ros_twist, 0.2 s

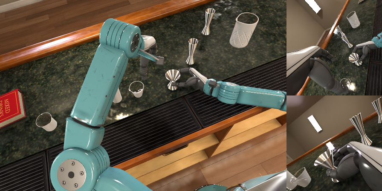R 590 62 46, 33 90 -27, 94 -34 0, 19, tips 15 30 124, 21 64 125, 4 64 125. L 550 179 243, 0 0 -100, -79 62 0, 81, tips 15 1 125, 21 -94 126, 4 -94 125. Camera 152 302 702, 54 -12 -83, -36 -93 -10

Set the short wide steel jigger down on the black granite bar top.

right_twist: {linear: {x: 0.001, y: -0.001, z: -0.027}, angular: {x: 0.00, y: 0.00, z: 0.00}}
right_gripper: {position: 0.004}
right_thumb: {thumb_x: -0.004, thumb_y: 0.007, thumb_z: -0.002}
right_index: {index_x: 0.000, index_y: 0.000, index_z: 0.000}
right_middle: {middle_x: 0.000, middle_y: -0.005, middle_z: -0.003}
left_twist: {linear: {x: -0.003, y: 0.001, z: -0.004}, angular: {x: 0.00, y: 0.00, z: 0.00}}
left_gripper: {position: 0.081}
left_thumb: {thumb_x: 0.000, thumb_y: 0.000, thumb_z: 0.000}
left_index: {index_x: 0.000, index_y: 0.000, index_z: 0.000}
left_middle: {middle_x: 0.000, middle_y: 0.000, middle_z: 0.000}
